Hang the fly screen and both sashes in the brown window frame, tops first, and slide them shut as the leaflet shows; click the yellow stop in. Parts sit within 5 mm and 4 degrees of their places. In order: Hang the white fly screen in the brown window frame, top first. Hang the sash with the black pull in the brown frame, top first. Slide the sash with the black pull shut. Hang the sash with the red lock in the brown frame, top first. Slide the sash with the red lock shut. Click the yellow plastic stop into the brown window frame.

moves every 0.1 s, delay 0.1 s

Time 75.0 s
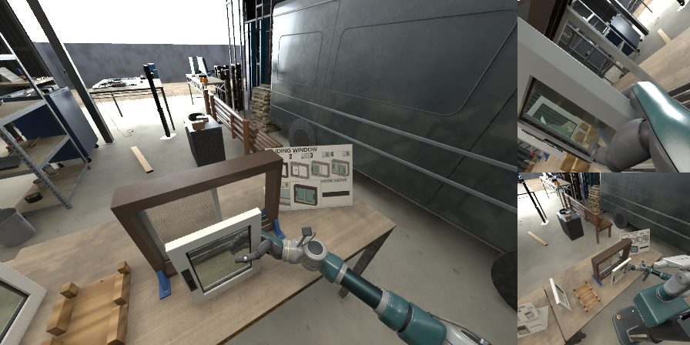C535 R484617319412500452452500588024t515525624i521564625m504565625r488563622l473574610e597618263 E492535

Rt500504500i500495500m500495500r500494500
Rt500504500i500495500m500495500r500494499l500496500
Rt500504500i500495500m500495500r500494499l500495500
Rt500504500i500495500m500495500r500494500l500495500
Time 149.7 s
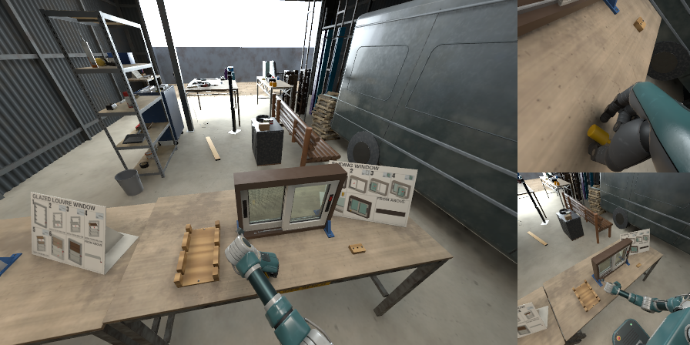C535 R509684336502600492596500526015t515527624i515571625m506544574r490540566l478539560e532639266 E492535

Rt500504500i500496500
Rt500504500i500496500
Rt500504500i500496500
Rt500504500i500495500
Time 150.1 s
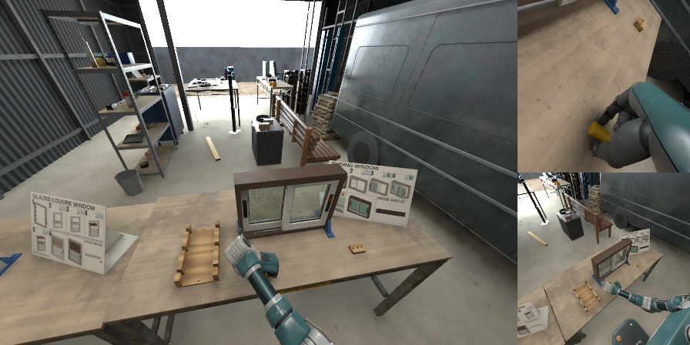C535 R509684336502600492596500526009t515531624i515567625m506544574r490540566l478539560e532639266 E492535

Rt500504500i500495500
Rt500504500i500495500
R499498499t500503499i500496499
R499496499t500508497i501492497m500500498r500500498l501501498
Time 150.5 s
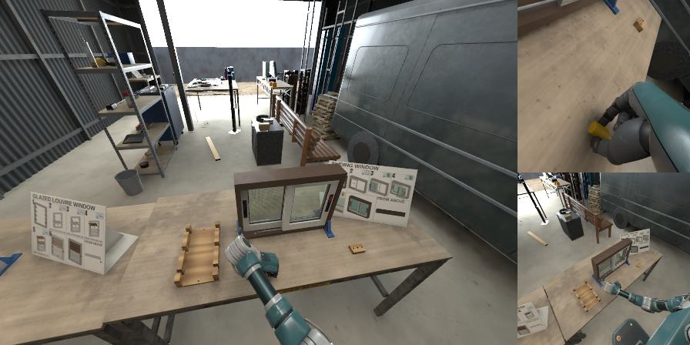C535 R509684337502600492596500526005t515534625i515564626m506544574r490540566l478539560e532639266 E492535

R499493499t501513495i502487495m500500497r500500497
R499492499t501514495i502487496l501501497
R500493499t501514495i502487496m500500497r500500497
Rm500500497r500500497l500500498
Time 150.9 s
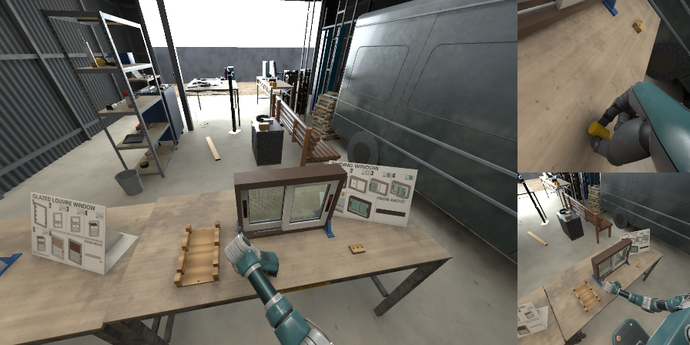C535 R509681336502600492596500527003t515534624i515562625m506544572r490541563l479540558e532639266 E492535

Rm500500497l500500498
Rm500500497r500500497l500500498
hold
R500499499500499500500m500500497r500501497l500501498
R503499500500494500500e503502496
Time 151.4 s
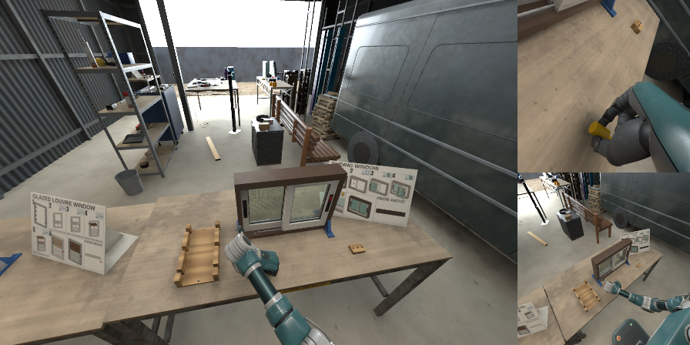C535 R509681336502600492596500526003t515535624i515562625m506544567r490540560l479540554e532639266 E492535

R507500502500489500500m500500497r500501498l500501498e505504491
R510500503500485499500e508505487
R512499503501483499500m500501498r500501498l500501498e511505486
R512499503501481500500e518505488
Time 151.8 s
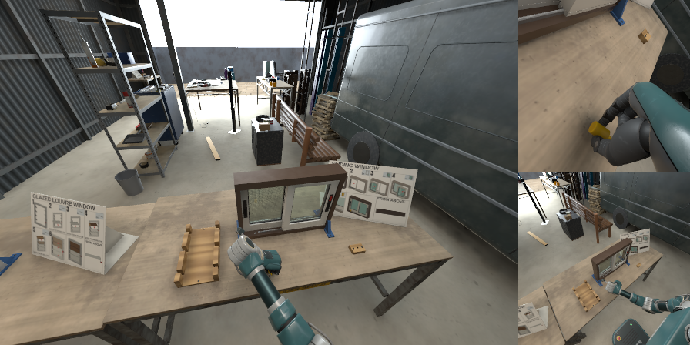C535 R511681337503600491592500539003t515535624i515562625m506544564r490541557l478541552e534640263 E492535

R512499503501481500500
R512499504500481500500
R512499504500482500500
R512499503500482500500
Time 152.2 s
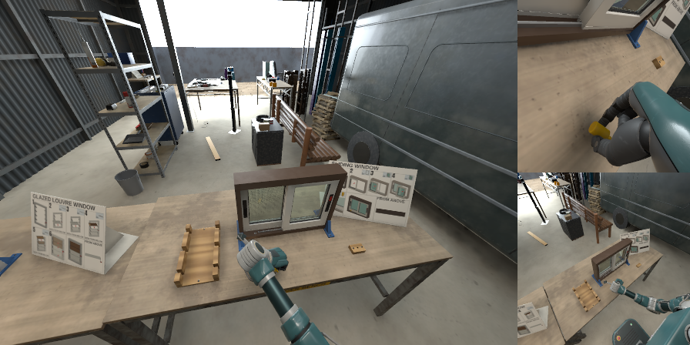C535 R517680339506600493579500561003t515535624i515562625m506545563r490542556l478542551e542642259 E492535

R512500503501482500500
R512500503500482500500
R511500503500483500500e522498493
R507502502500488500500e511500492
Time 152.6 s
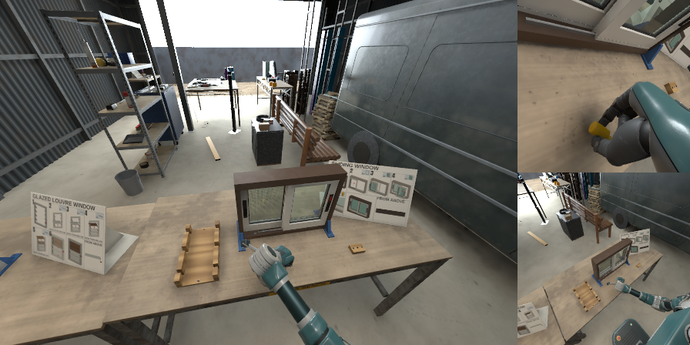C535 R522681341507600495561500579003t515535624i515562625m506545563r490542556l478542551e553641257 E492535

R503505500501494500500e502502491
R501507500501498500500e499502494
R500506500
R500504499500500500500
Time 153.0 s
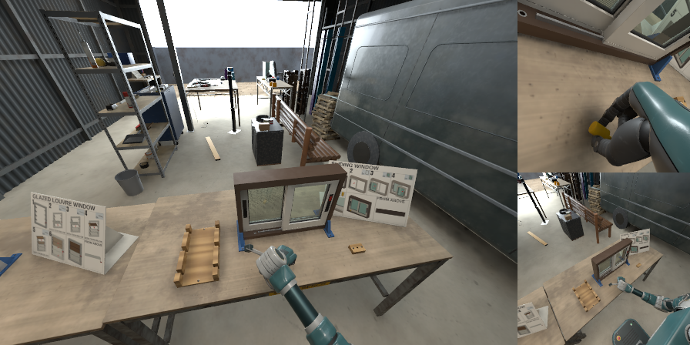C535 R524682342508600496552500585003t515535624i515562625m506545563r490542556l478542551e555642254 E492535

hold
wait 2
Rt501507498i501493498
Rt499500500i500499500
Rt500499500i500501500
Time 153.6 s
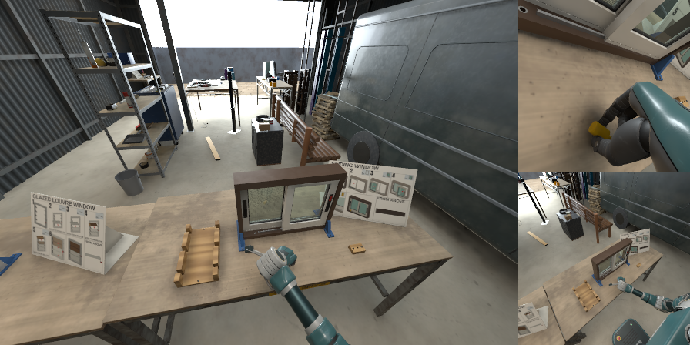C535 R524683342508600496552500585004t515535624i515563625m506545563r490542556l478542551e555642254 E492535

Rt500499500i500502500
Rt500498500i500502500
Rt500498500i500503500
Rt500491500i500507500m500498503r500500503l500499503
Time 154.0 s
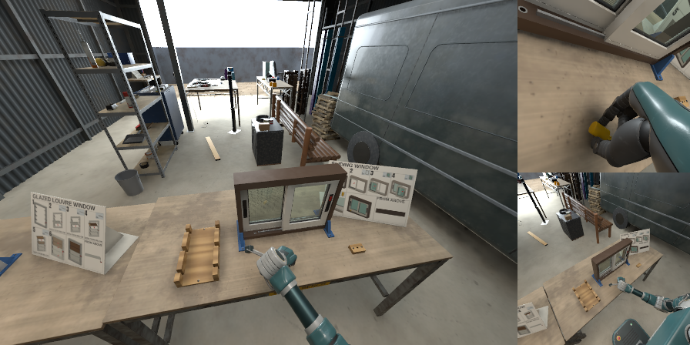C535 R524683342508600496552500585007t515532624i515565625m506545563r490542556l478542551e555642254 E492535

Ri500506500m500499504r500499503
Rt501492500i500504500m500498508r500498507l501498506
Rm500500506l500499503
Rt500498500m500500506l500500503
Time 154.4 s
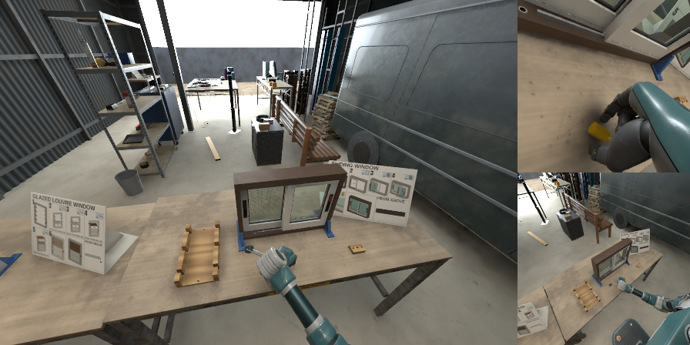C535 R524683342508600496552500585018t515524624i515571625m506543569r491540561l479540555e555642254 E492535

Rm500500502r500500502l500500502
Rm500500502r500500502
R499498499
R499497500499500499500r500500502l500500501
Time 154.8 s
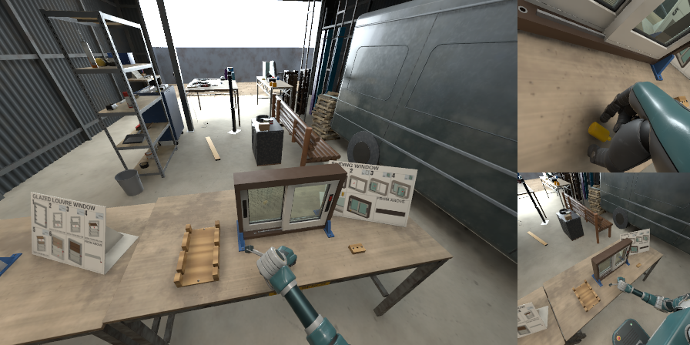C535 R524683342508600496552500585020t515522624i515572625m506543573r491540564l478540558e555642254 E492535

R498496500498500496500m500501501
R497497501495500492500
R496498502493500488500l501499501
R496500502491499486500
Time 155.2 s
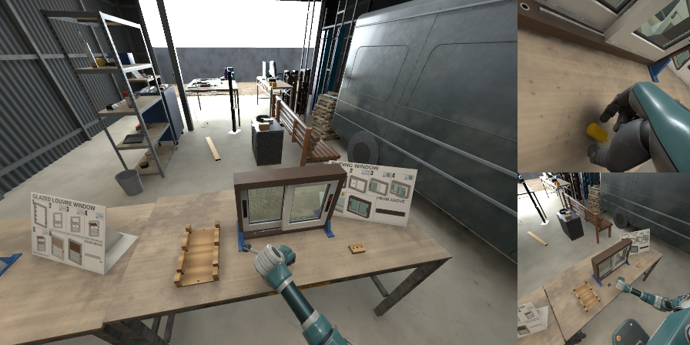C535 R524682342515599491552500585020t515522624i515572625m507544574r491540566l478540559e553641256 E492535

R496500502491499484500
R496500502491500484500
R495500503491500484500
R495501503490500484500
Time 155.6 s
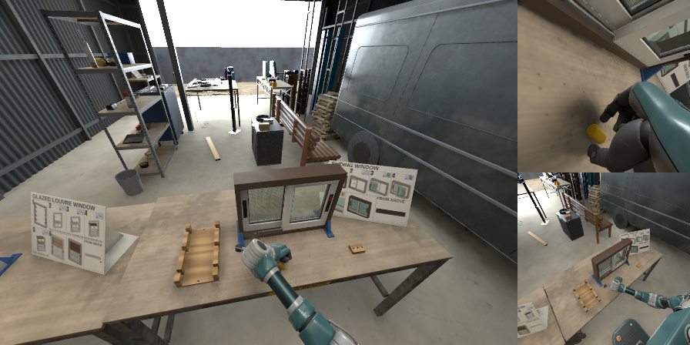C535 R523682343535591479551500586020t515522624i515572625m507544574r491540566l479539559e547640265 E492535

R496501503490500484500e474493517
R496501502491500485500e473493514
R496501501491499485500
R497502501493499488500
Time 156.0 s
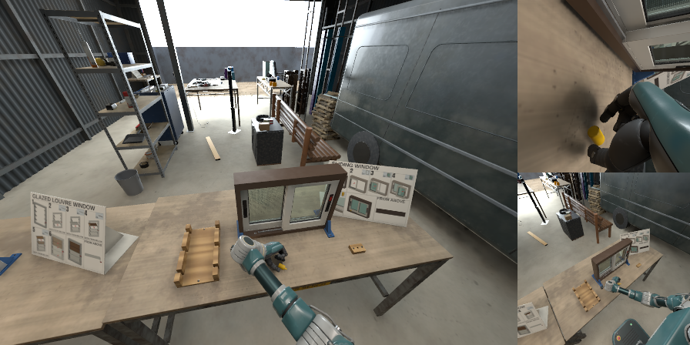C535 R522682344556576467551500586020t515522624i515572625m507544574r491540566l479539559e535636273 E492535

R498503500496500493500
R499503499498500497500
hold
hold
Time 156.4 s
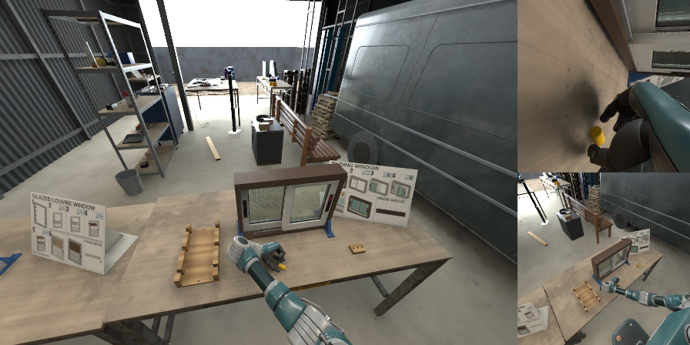C535 R522683344561571464551500586020t515522624i515572625m507544574r491540566l479539559e533634276 E492535

hold
R499501499t500504500i500495500
R499503498
Rt500504500i500495500
Rt500504500i500495500
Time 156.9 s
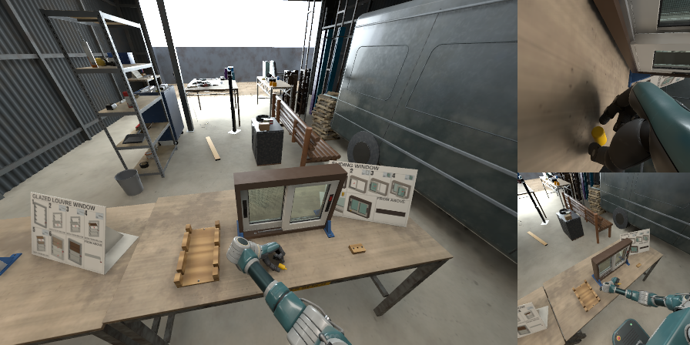C535 R522684344561571464551500586015t515525624i515568625m507544574r491540566l479539559e532634276 E492535

Ri500495500
Rt500504500i500494500
Rt500504500i501494500
Ri501494500
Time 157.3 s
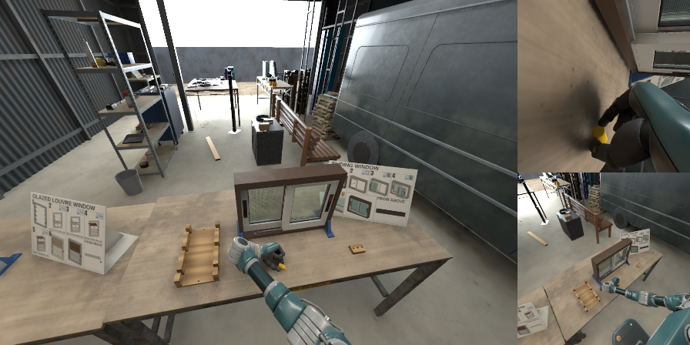C535 R522684344561571464551500586008t515530624i515562626m507544574r491540566l479539559e532634276 E492535

Rt500504500i501493500
R499500499t500502499i501494498
Rt501509497i502489496m500500498r499501498l500500498
Rt502515495i503483493m500500497r500500497
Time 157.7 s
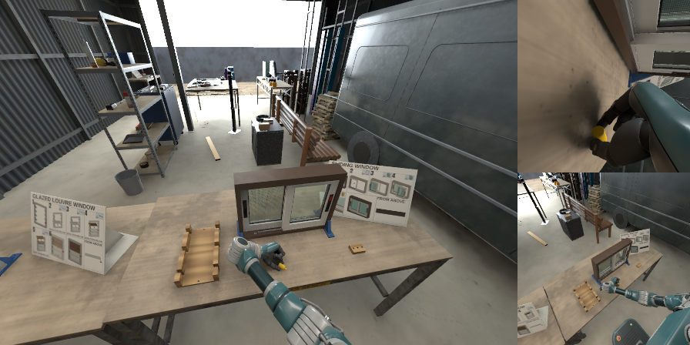C535 R522684344561571464551500586006t515530624i516560626m507544574r491540566l479539559e532634276 E492535

Ri502486495l501500497
R499497499t501513496i502487495m500500497r500500497
R499492499t500508498i501492497m500500497r500500497l501501497
R500485499t500507499i501493498m500500497e497502496
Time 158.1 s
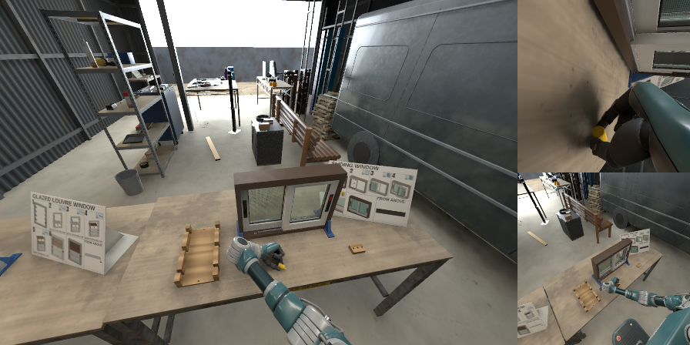C535 R522683344561571464551500586005t515531624i516559625m507544570r490540562l480539556e532634275 E492535

R500480499m500500497r500500497l500500498e496502495
R499482498i501493498m500500497l500500498
R500489499
Rt501508498m500500497r500501498l500501498
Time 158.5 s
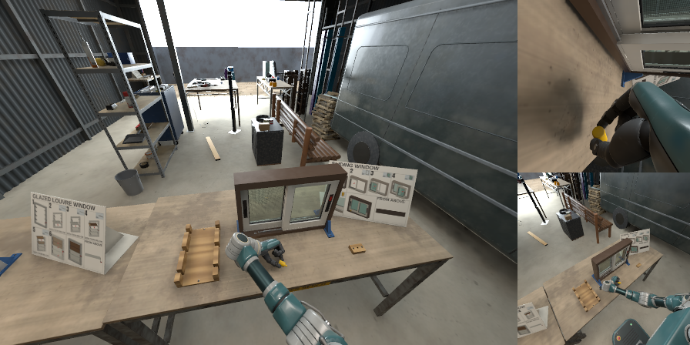C535 R522677344561571464551500586006t515531625i516559626m507544567r491540559l479540553e532635274 E492535

hold
hold
R486499501505502503500m500500499r499501499l500501499
R473500503510504506500e490495507
R462500504513506509500e490493511
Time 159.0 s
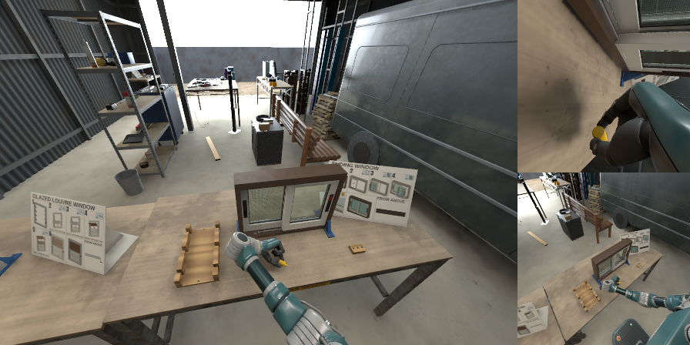C535 R521677344560572465551499586006t515531625i516559626m507544565r490541558l479541552e531635274 E492535

R462500504514506510500e493492513
R461499503515507511500m500500499r500501499e492492511
R463497502515507511500e493492510
R464496502515506512500e493493509
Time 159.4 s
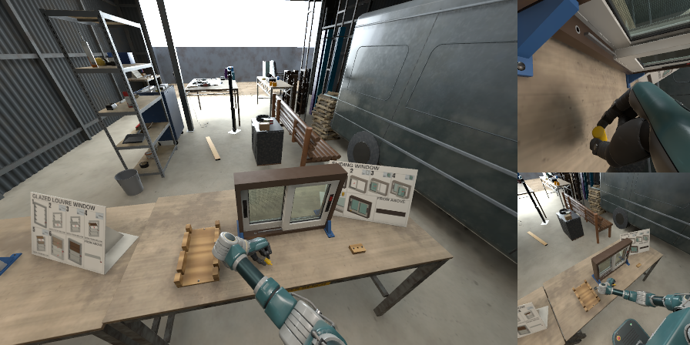C535 R506677346547585476559491580006t515531625i516559626m507544564r490542557l478541551e527632278 E492535

R466495502514506512500e495493509
R468494502515506512500e496493509
R470494502515506511500e497494509
R473493502514506511500e498495507
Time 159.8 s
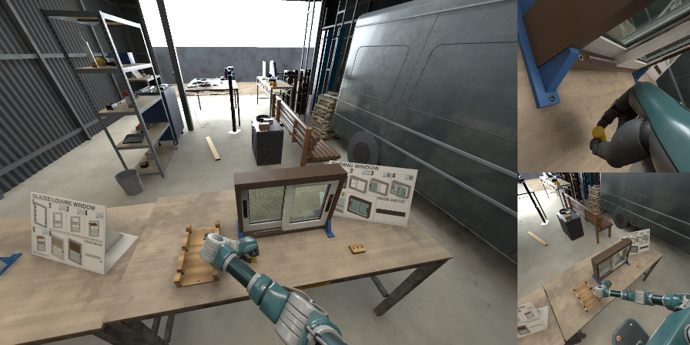C535 R491676348531595491567485572006t515531625i516559626m507544563r490542557l478541551e525630282 E492535

R475492502514506512500e498496505
R478491502514506512500e500497504
R481490502515506512500e503497504
R486490502514506512500e506498504
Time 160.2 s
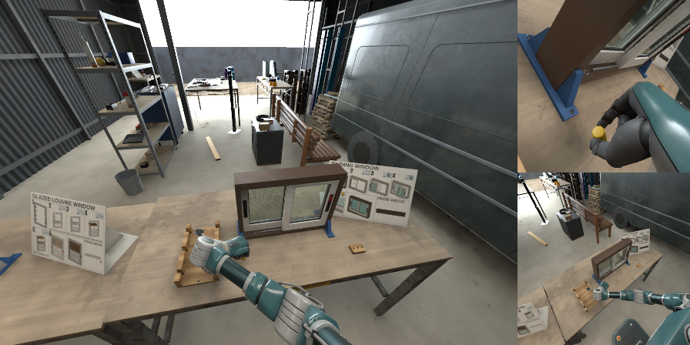C535 R481673350515598509576482563006t515531625i516559626m507544563r490542557l478541551e525628284 E492535

R489490502514505512500e508499503
R494490503514505512500e507505496
R498490504514506512500e505510487
R503490504514506512500e506514481
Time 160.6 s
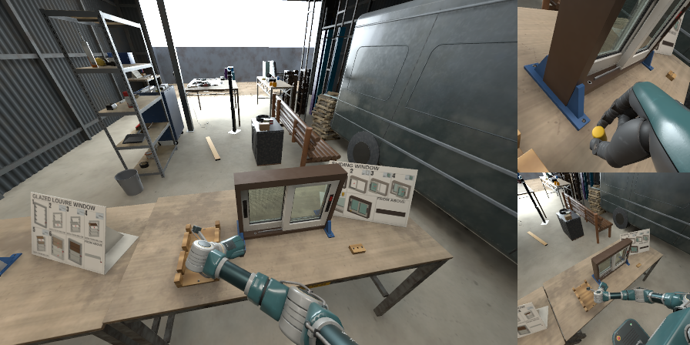C535 R475669352500596528583484554006t515531625i516559626m507544563r490542557l478541551e527628284 E492535

R508490505514506512500e509514479
R516490506515506512500i501493498e514514479
R523491508515506512500t502508497e521512482
R531492509514506513500e530510485
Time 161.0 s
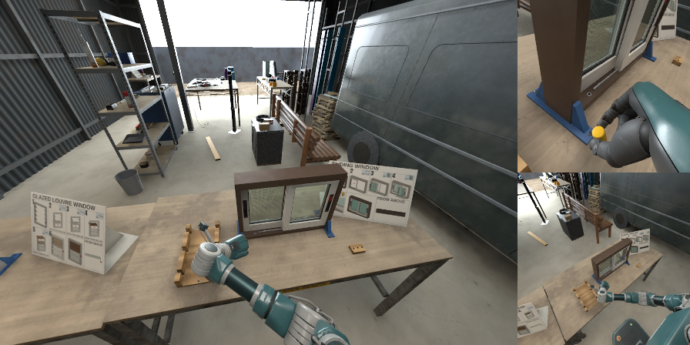C535 R478665355488588546589490544006t515531625i516559626m507544563r490542557l478541551e531634276 E492535

R537493511513505513500e536508488
R541495514512505511500e536505490
R538499517510504509500e531502494
R523503522507503506500e515498503
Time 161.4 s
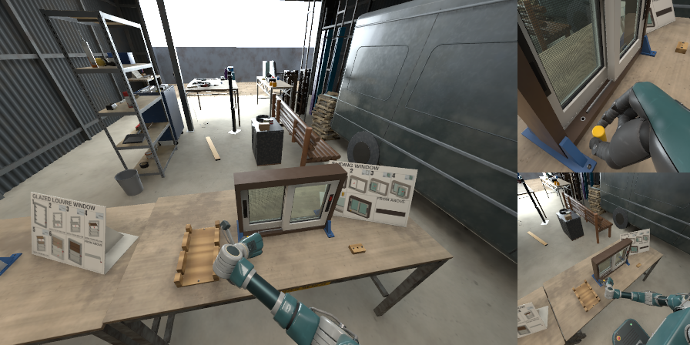C535 R492662360477575562593498536005t516531624i516560626m507544563r490542557l478541551e544637271 E492535

R507506527
R496508529t500507499
R494509527t500509498i502491497
R496509519t500511497i502490496
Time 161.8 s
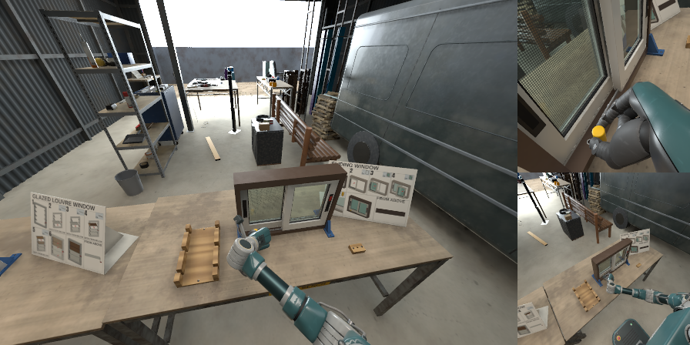C535 R497664371475570567594501534005t516531624i516560626m507544563r490542557l478541551e546636274 E492535

R498508511t500513496i502488496r500501499
R499505503t501514495i502487495
R499501500t501509498i501492498m500501499
Rt501506498i501493498
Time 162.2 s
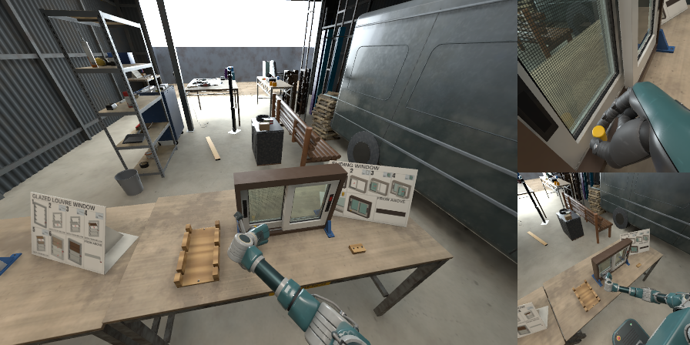C535 R496667377475570567594501534005t516532624i516560625m507545563r490543556l478541551e543634277 E492535

hold
Rm500500501
R499501499
R499502500500500499500
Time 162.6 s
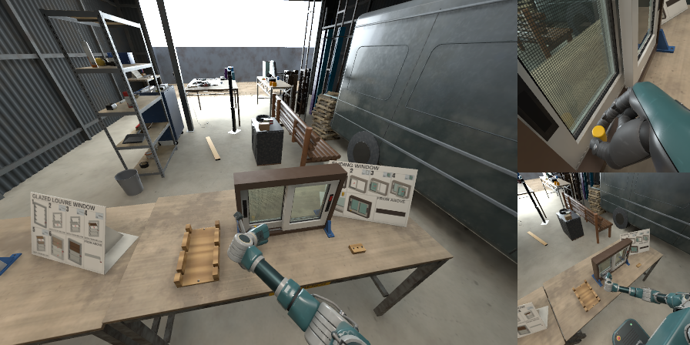C535 R496668377475570567594501534006t516531624i516560626m507545563r490543556l478541551e542634277 E492535

R499504501500500498500
R499505502500500498500
R499506501500500498500
R499505501500500498500
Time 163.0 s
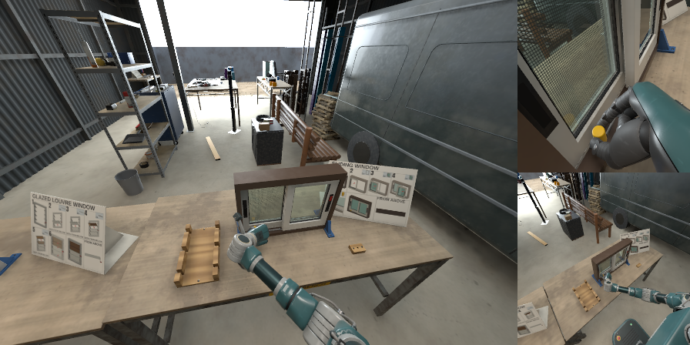C535 R496669378477571567594499534006t516531624i516560626m507545563r490543556l478541551e542634278 E492535

R499503500
R499501500
hold
hold
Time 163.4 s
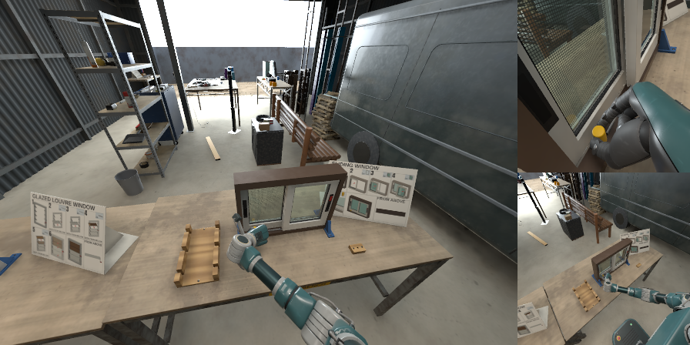C535 R496671378478571567594498534006t516531624i516560626m507545563r490543556l478541551e541634278 E492535

hold
R500501499
R501503499
R501504500
R500504500
R499503499
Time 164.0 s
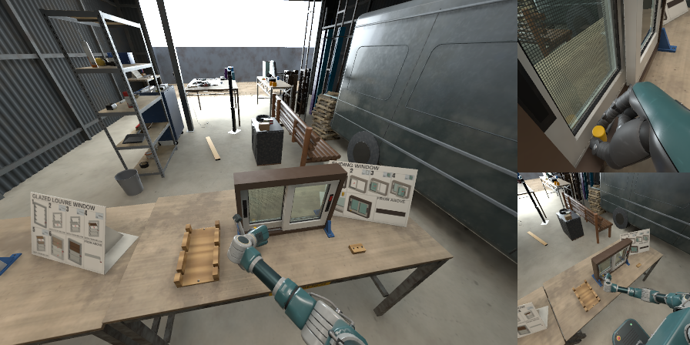C535 R496672378478571567594498534006t516531624i516560626m507545563r490543556l478541551e540634278 E492535

R499504499
hold
hold
hold
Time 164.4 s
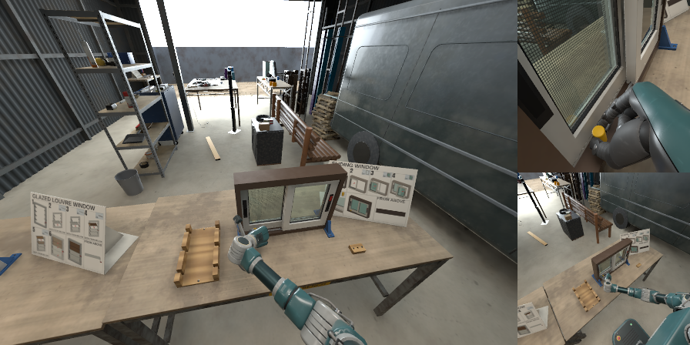C535 R496674378478571567594498534006t516531624i516560626m507545563r490543556l478541551e540634278 E492535

hold
hold
R499502498t501509498i501490497
R499505498t501510498
R500508498m500500499
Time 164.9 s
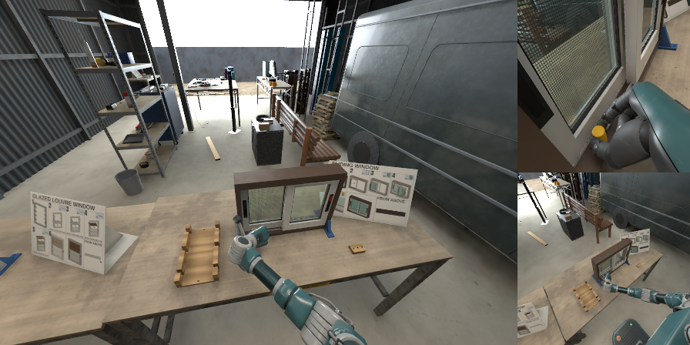C535 R496674378478571567594498534006t516531624i516560626m507545563r490543556l478541551e540634278 E492535

R500508498
R500510497t500513496i502487496e500499501
R500512497t499515495i502485495e500499501
Rt499517494i503483493
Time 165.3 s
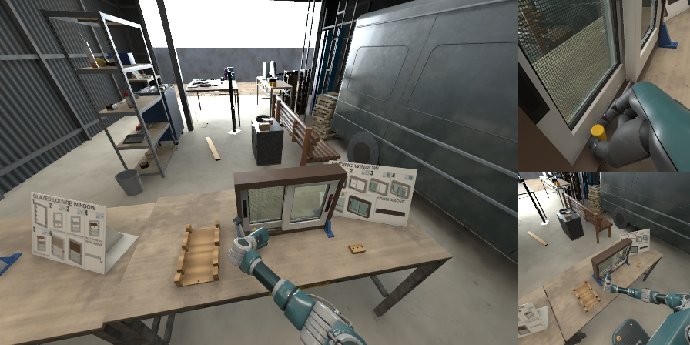C535 R496676378478571567594498534005t518532624i516559626m507545563r490543556l478541551e540634278 E492535

Rt499520493i503482493
R500502498t500521492i504480492
R500496499t499522492i503480492
R500491500i502480491
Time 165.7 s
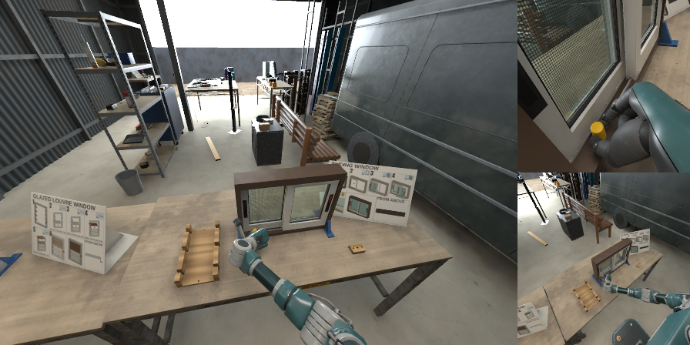C535 R496677378478571567594498534002t517534623i518557625m507545563r490543556l478541551e540634278 E492535

R500487501t502520492
R501489500t508519493
Rt511517494i502484493
Rt510520492i503482492
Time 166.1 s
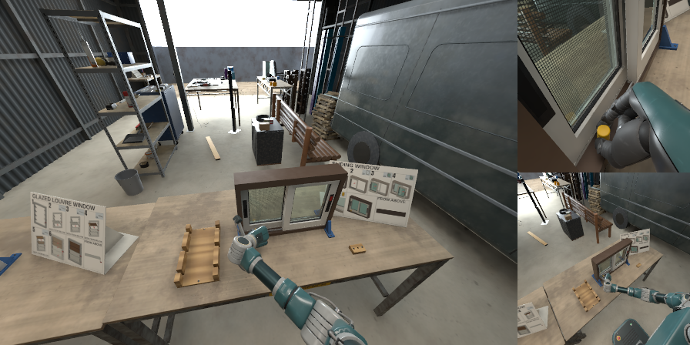C535 R496673378478571567594498534001t510534623i516556625m507545563r490543556l478541551e541633278 E492535

Rt507514495i501489496
Rt504509497i500493498l500501499
R499501500t498503500i501495499
R499504499t498506499i501492497
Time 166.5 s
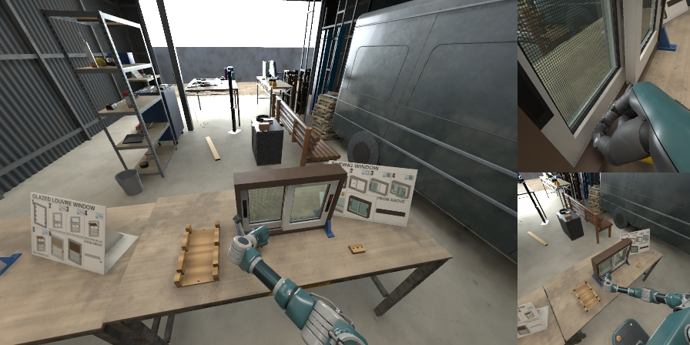C535 R496673378478571567594498534000t518540621i517552623m507545563r490543556l478542551e541634278 E492535

R500506499t497498503i499502502m499498512r500497510l501497509
R500507498t498499502i499502502
R500507498t499501502i500500502r500498509
R499508497t499504500i500498500
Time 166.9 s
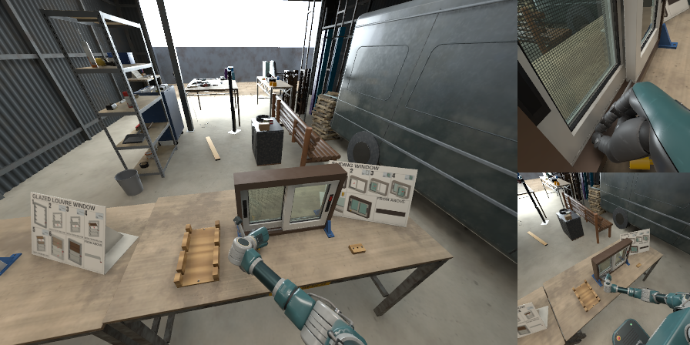C535 R496675378478571567594498534000t516538624i516553625m506543571r490540563l479539557e540634278 E492535

R499505498t500504500
Rt500510496i502489496m500500499r500500499l500500499
Rt501518492i504480491m500500497r500500497l500500497
R500500500t502524489i505474488
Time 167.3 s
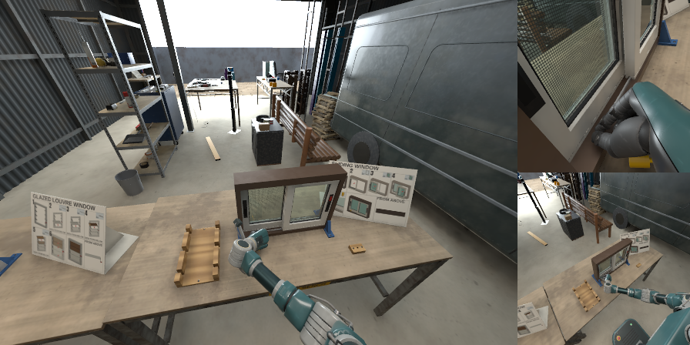C535 R496677378478571567594498534000t517541624i517551625m506543574r490540566l479539559e540634278 E492535

R500499499i505476488m500500497r500500497l501500497
Rt502522490i505477489m500500497r500500497l501501498
Rt502522489m500500497r500500497l501501498
Ri505479489m500500497r500500497l500500498
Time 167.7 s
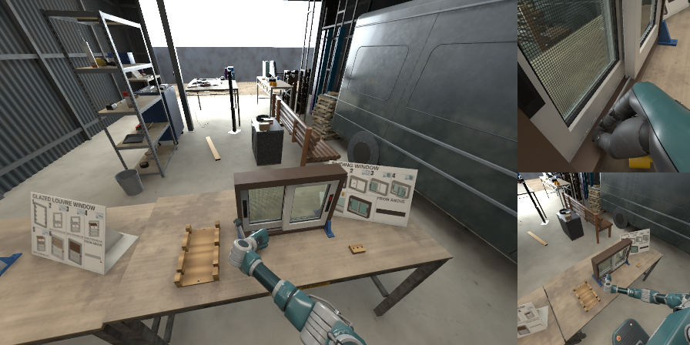C535 R496677378478571567594498534000t516541624i517550625m506543570r490540562l479539556e540634277 E492535

R499498499t501520490i504480490l500500498
R499492496t500508494i502492495m501500500r500500501l501500500
R500487493t499488499i499513501m500500504r500501504l500500504
R501487489497498498500t499476500i498527501m500500506r500500504l500499504
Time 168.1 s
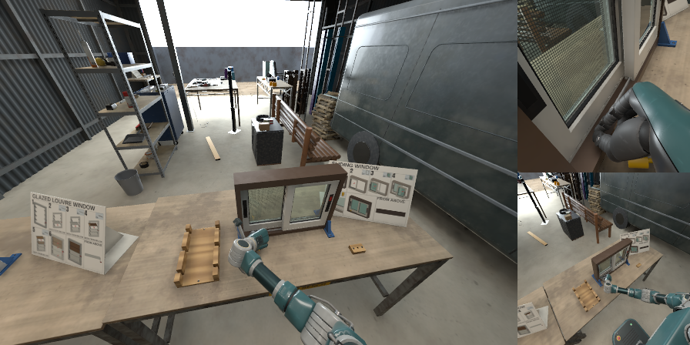C535 R496675377478571566594498534000t516540623i517550625m506543568r490540560l479540554e540634277 E492535

R502491488493496496500t499476501i498526502r500499503
R502497487488494495500t500484501r500500502l500500502
R501501487486493494500t500495501m500500501r500500502l500500502
R501502487485492493500t500500501i500501500
